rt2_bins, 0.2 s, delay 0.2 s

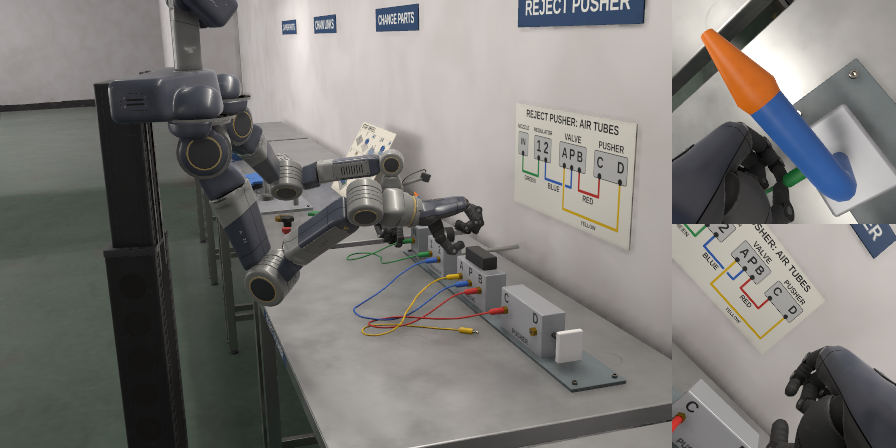R 591 -281 228, 61 0 -79, 75 31 58, 14, tips 17 26 106, 17 67 107, 6 44 75, -10 40 66, -22 39 59. L 522 325 42, 11 -57 -82, 20 -79 58, 0, tips 15 -41 105, 19 -52 108, 7 -45 65, -10 -42 57, -22 -41 52. Base. Camera 293 -1635 631, 3 97 -25, 100 -4 -4

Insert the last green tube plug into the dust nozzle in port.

0 128 128 128 128 128 128 217 128 128 128 128 128 128 128 128 128 128 128 128 128 128 128 128 128 128 128 128 128 221 128 128 128 128 128 128 128 129 129 128 128 128 128 129 129 128 128 128
